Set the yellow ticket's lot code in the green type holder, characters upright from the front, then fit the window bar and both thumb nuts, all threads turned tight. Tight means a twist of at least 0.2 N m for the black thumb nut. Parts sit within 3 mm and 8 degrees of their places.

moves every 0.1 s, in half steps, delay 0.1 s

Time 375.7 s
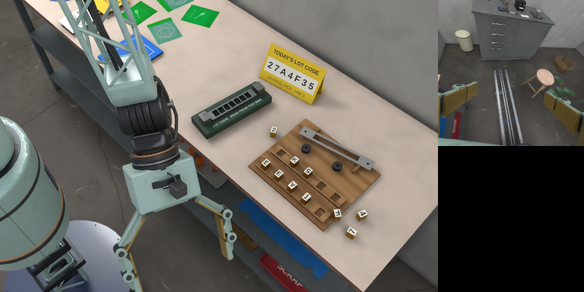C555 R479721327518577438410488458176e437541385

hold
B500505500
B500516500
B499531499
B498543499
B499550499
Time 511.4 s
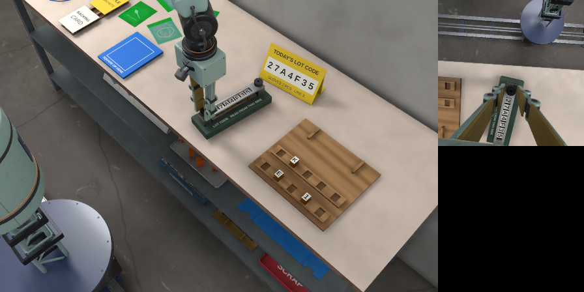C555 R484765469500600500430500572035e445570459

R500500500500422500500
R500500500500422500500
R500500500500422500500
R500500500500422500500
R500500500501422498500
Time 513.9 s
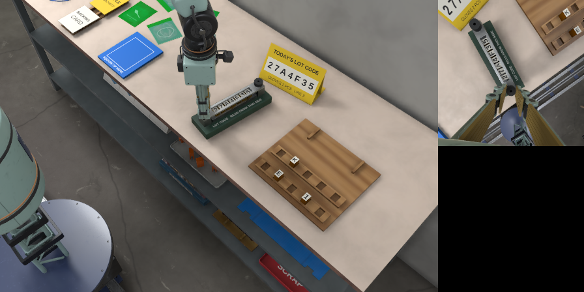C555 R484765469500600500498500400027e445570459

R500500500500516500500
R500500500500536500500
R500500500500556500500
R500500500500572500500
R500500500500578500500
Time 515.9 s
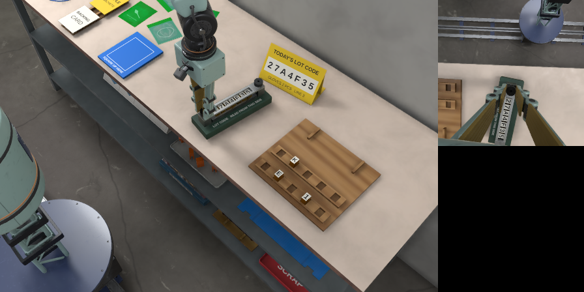C555 R484765469500600500444500583027e445570459

R502500501500578500500
R502500501500580500500
R502500501500580500500
R502500501500578500500
R502500501500578500500
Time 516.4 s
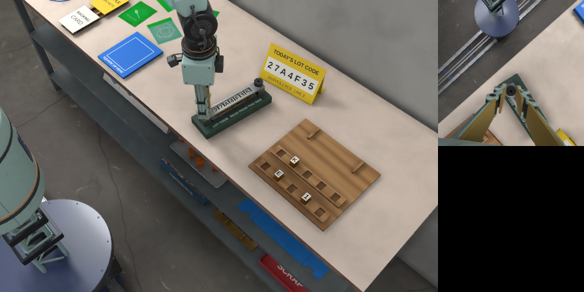C555 R484765469500600500516500599027e445570459

R502500501500578500500
R502500501500578500500
R502500501500578500500
R502500501500580500500
R502500501500580500500
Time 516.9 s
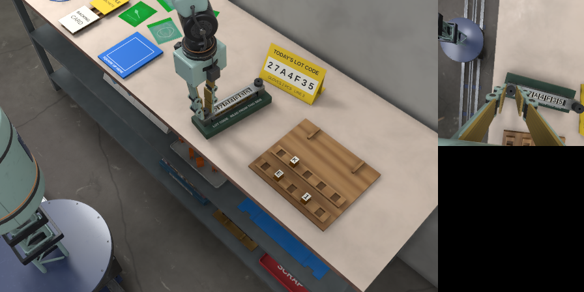C555 R484765469500600500579500561027e445570459

R502500501500578500500
R502500501500578500500
R500500500500580500500
R500500500500578500500
R500500500500578500500
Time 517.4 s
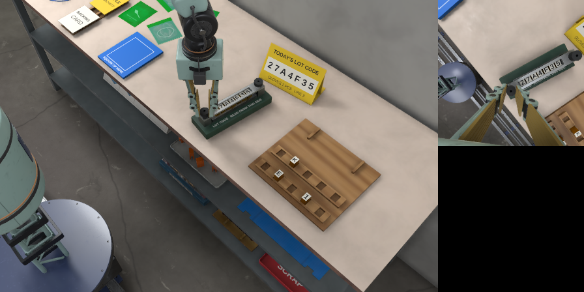C555 R484765469500600500599500489027e445570459

R500500500500578500500
R500500500500578500500
R500500500500576500500
R500500500500562500500
R500500500500544500510
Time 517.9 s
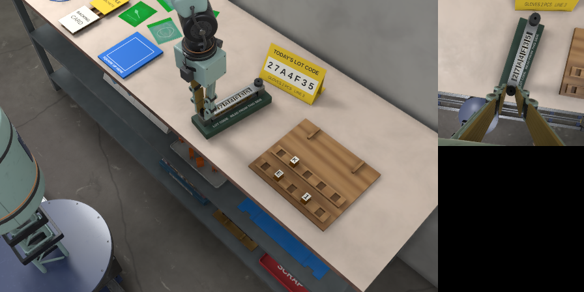C555 R484765469500600500566500425027e445570459

R500500500500524500508
hold
hold
hold
hold
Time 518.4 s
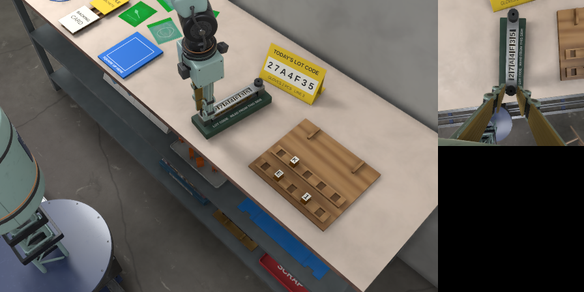C555 R484765469500600500548500412035e445570459

R500500500500482500500
R500500500500464500500
R500500500500444500500
R500500500500428500500
R500500500500422500500
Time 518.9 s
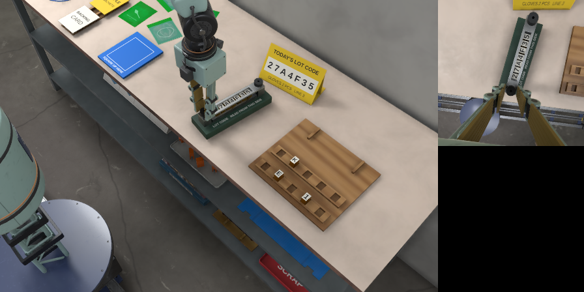C555 R484765469500600500574500433035e445570459

R500500500500422500500
R500500500500422500500
R500500500500422500500
R500500500500422500500
R500500500500420500500
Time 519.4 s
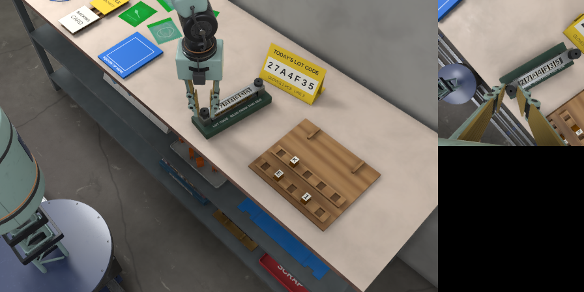C555 R484765469500600500600500502035e445570459

R500500500500420500500
R500500500500422500500
R500500500500422500500
R500500500500422500500
R500500500500422500500
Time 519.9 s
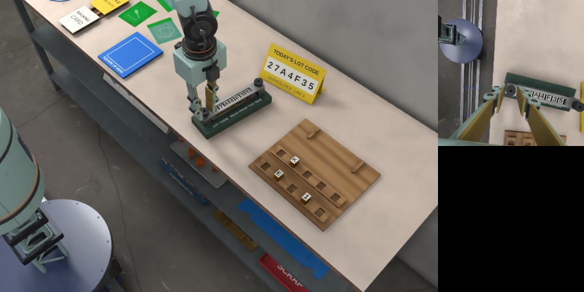C555 R484765469500600500571500571035e445570459

R500500500500422500500
R500500500500422500500
R500500500500422500500
R500502500500422500500
R500502500500422500500
